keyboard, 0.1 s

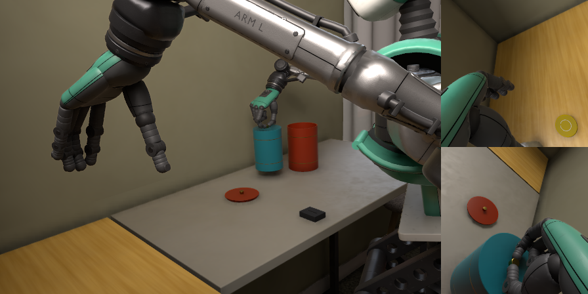R 131 309 1363, -4 100 -1, -78 -3 -63, 1, tips 18 35 106, 18 57 109, 7 45 63, -10 43 56, -22 41 51. L -131 130 468, 1 100 0, 89 -1 -46, 96, tips 15 12 123, 21 -106 124, 4 -106 125, -13 -107 122, -28 -104 102. Base. Camera 477, -2 26 97, 100 8 0

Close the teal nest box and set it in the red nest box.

R> d1 r22 x1
